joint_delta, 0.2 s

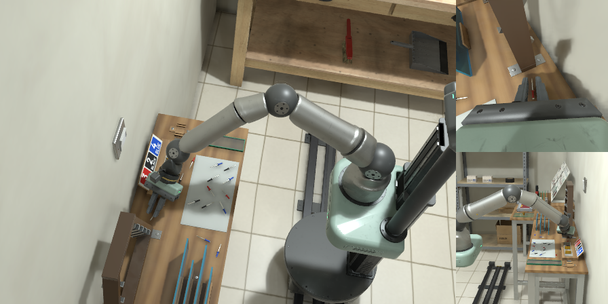R joints 9 57 29 77 31 33 -90, 714 232 35, 24 66 -71, 94 -35 0, 15. Torso joints 505. Camera 445 942 1659, 4 -52 -86, -98 -17 6

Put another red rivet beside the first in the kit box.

R500504501499500498497500
